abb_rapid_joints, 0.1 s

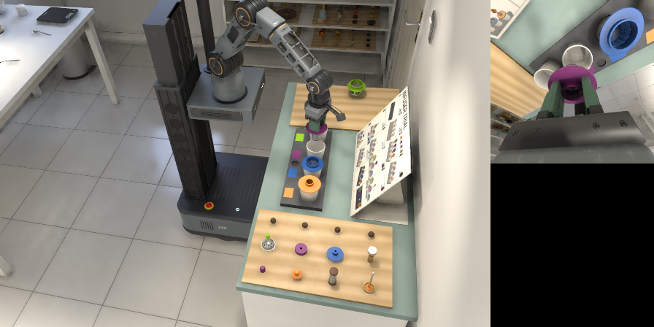R joints 31 26 99 0 55 -7, 461 -237 174, 0 0 -100, -41 -91 0, 32. Torso joints 480. Base. Camera 541 -1440 1268, -20 65 -73, 97 22 -8
MoveAbsJ [30.6,26.3,99.2,0.0,54.6,-6.6], vmax, fine, tool0;
g_MoveTo 32.2;
Set_torso [480.0];
Set_base [0.0,0.0,0.0];

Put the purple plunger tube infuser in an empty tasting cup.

MoveAbsJ [31.8,30.5,98.6,-0.3,50.8,-7.6], vmax, fine, tool0;
g_MoveTo 25.8;
Set_base [0.1,0.0,0.0];
